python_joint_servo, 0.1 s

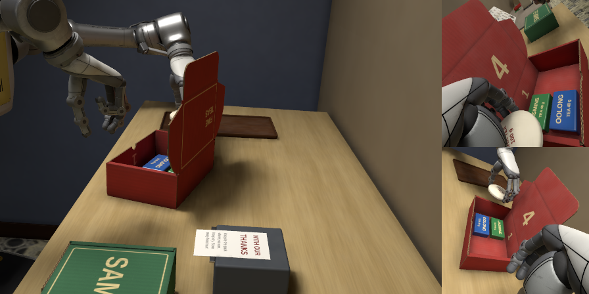R joints 71 77 -48 118 104 -65 0, 591 -228 192, 0 0 -100, 51 86 0, 29, tips 15 28 134, 26 73 135, 7 73 135, -11 43 72. L joints 66 62 -52 122 73 -62 24, 626 128 124, 8 -2 -100, -63 77 -7, 83, tips 11 -2 134, 25 -100 136, 6 -102 135, -12 -97 131. Torso joints 548. Base. Camera 1029 -963 473, -25 90 -35, 96 29 6
right.servo_j([1.247, 1.351, -0.840, 2.064, 1.813, -1.136, -0.004])
right.gripper.move(0.029)
right.move_thumb(0.015, 0.028, 0.134)
right.move_index(0.026, 0.073, 0.135)
right.move_middle(0.007, 0.073, 0.135)
right.move_ring(-0.011, 0.043, 0.072)
left.servo_j([1.152, 1.082, -0.915, 2.130, 1.270, -1.082, 0.413])
left.gripper.move(0.083)
left.move_thumb(0.011, -0.002, 0.134)
left.move_index(0.025, -0.100, 0.136)
left.move_middle(0.006, -0.102, 0.135)
left.move_ring(-0.012, -0.097, 0.131)
torso.move(0.548)
base.move(0.000, 0.000, 0.000)

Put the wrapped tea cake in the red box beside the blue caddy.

right.servo_j([1.246, 1.352, -0.839, 2.064, 1.814, -1.134, -0.005])
left.servo_j([1.197, 0.951, -0.968, 2.142, 1.100, -1.178, 0.650])
left.gripper.move(0.068)
left.move_thumb(0.010, -0.015, 0.134)
left.move_index(0.025, -0.094, 0.136)
left.move_middle(0.006, -0.097, 0.135)
left.move_ring(-0.011, -0.094, 0.131)
